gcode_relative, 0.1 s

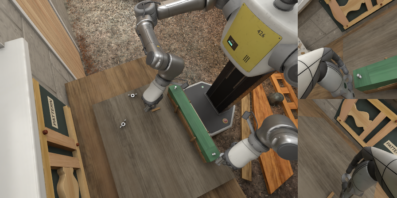R 593 58 146, 1 1 -100, 95 32 1, 14, tips 16 28 123, 19 68 124, 7 47 69, -11 46 61. L 426 378 166, 0 0 -100, -96 -28 0, 13, tips 16 -29 122, 19 -69 124, 7 -48 69, -11 -46 61. Base. Camera 719 318 835, -16 -40 -90, -92 39 -1

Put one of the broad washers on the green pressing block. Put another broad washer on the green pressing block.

T1 G91 G1 X-20.5 Y-8.9 Z3.0 A0.0 B0.0 C0.0 S0.0
T2 G91 G1 X0.8 Y-1.6 Z0.0 A0.0 B0.0 C0.0 S0.0
T2 M100 (ring) 0.0 -1.6 -1.3
